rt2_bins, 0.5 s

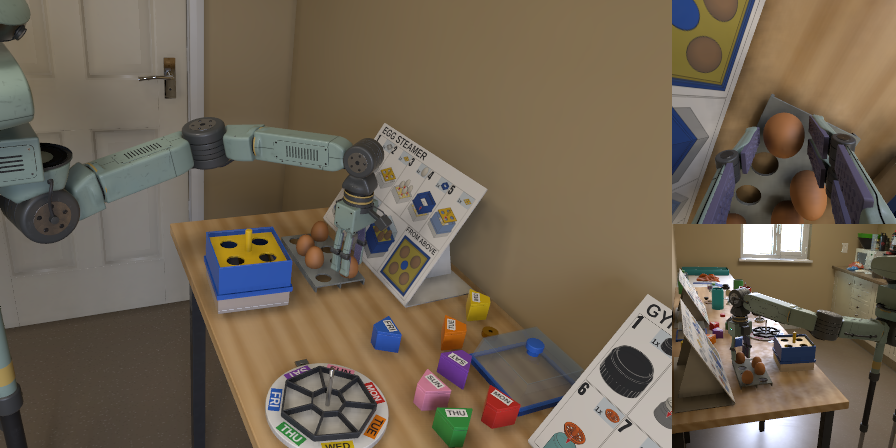R 792 -251 51, 0 0 -100, -96 -26 0, 50. Base. Camera 78 -1104 716, 55 70 -46, 82 -57 11

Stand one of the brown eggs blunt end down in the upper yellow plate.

0 128 128 126 128 128 126 170 128 128 128
